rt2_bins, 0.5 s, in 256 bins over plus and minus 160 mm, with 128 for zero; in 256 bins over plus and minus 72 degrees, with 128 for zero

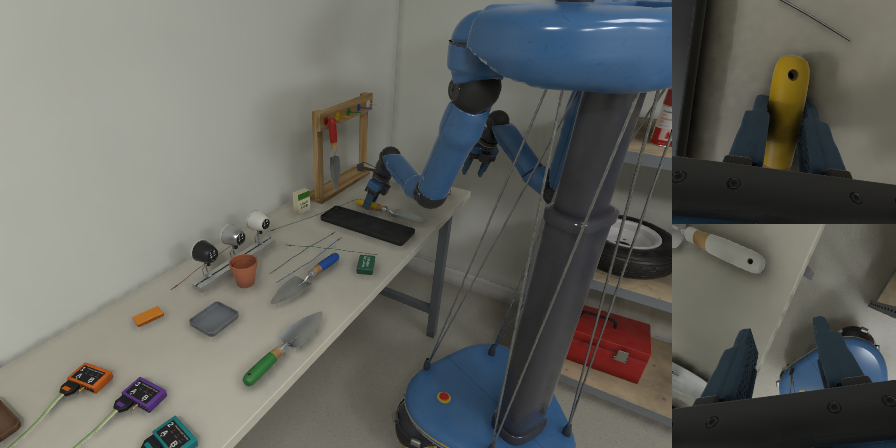R 434 -207 143, 34 1 -94, -47 -86 -17, 52. L 608 144 18, 31 18 -93, 48 -88 -1, 29. Base. Camera -664 994 779, 76 -42 -49, -49 -87 -1

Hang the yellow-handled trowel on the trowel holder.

0 128 128 128 128 128 128 114 134 127 172 133 119 128 255 128 128 128
